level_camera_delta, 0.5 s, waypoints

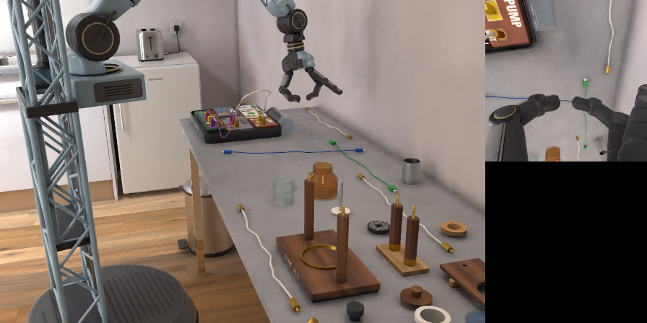R 203 441 1881, 14 99 -8, 99 -14 7, 19, tips 0 -22 158, 30 125 157, 0 20 160, -30 125 157. Base. Camera 599, -1 33 94, 100 3 0

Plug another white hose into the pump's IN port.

R567526316527455511501t500500500i500500500m500500499r500500500 B500500500
